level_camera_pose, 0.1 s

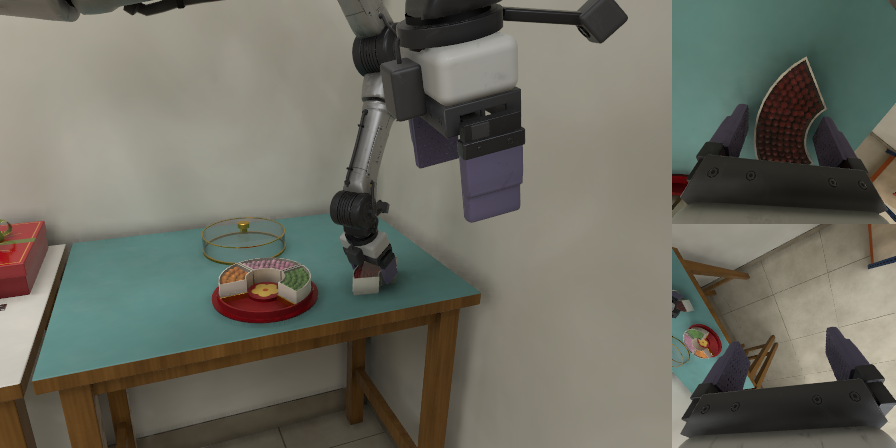R 99 97 377, 21 96 16, 19 12 -97, 94. L 90 480 998, 30 90 32, 74 0 -68, 80. Base. Camera 1317, 0 35 94, 100 -1 0
R525524344521596516519512403094 L522620499530590532574500432080 B500500500

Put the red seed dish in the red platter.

L522620499530590533574500432059
